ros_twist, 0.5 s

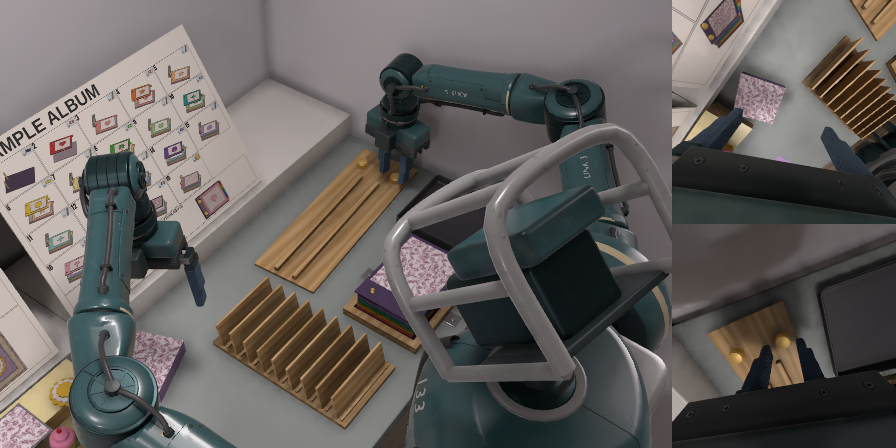R 524 -459 34, 1 1 -100, -100 5 -1, 34. L 545 77 154, -13 -3 -99, -84 -53 13, 110. Base. Camera -120 503 1037, 45 -55 -70, -77 -63 0

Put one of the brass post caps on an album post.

right_twist: {linear: {x: 0.001, y: 0.000, z: -0.022}, angular: {x: 0.00, y: 0.00, z: 0.00}}
right_gripper: {position: 0.016}
left_twist: {linear: {x: 0.000, y: 0.000, z: 0.000}, angular: {x: 0.00, y: 0.00, z: 0.00}}
left_gripper: {position: 0.110}
cmd_vel: {linear: {x: 0.000, y: 0.000}, angular: {z: 0.000}}
